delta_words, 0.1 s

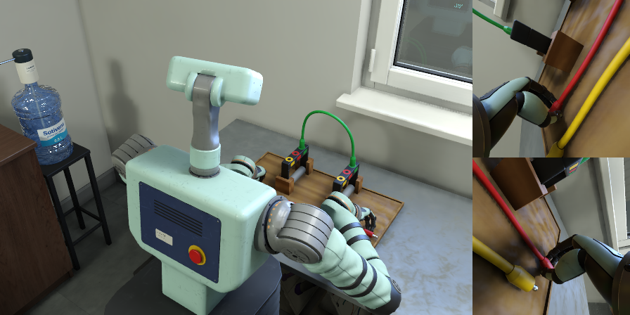R 367 1067 1096, 33 94 -10, 65 -15 74, 13, tips 12 28 103, 18 53 105, 4 54 104. L 33 1067 1342, -15 94 31, -65 14 -75, 13, tips 12 -27 103, 17 -52 105, 3 -53 104. Base. Camera 1092, -2 58 82, 100 3 0

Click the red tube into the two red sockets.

R up 14 tipaway 1 tipleft 2 close 13t501505499i500495498m500499500 L right 1 up 14 tipnear 2 tipright 2 close 13t501495499i500505499m500501500 B500500500
